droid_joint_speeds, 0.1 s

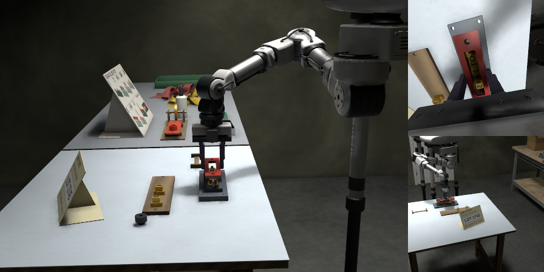R joints 101 108 -99 124 -79 73 129, 547 -256 70, 1 0 -100, -95 33 0, 43. Torso joints 604. Base. Camera 1022 1054 506, -32 -92 -24, -94 33 -3

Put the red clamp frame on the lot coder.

[-0.01, -0.01, -0.01, -0.03, 0.00, 0.00, -0.02, 0.70, 0.000, 0.000, 0.000, 0.00]
